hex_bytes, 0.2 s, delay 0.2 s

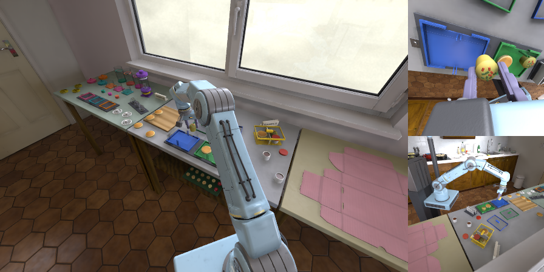R -78 545 684, 14 99 0, 99 -14 -5, 36. Base. Head -18 42. Camera 1461, 0 67 74, 100 0 0

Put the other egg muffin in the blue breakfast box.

8057E18487FC80A7DD862800800800800800
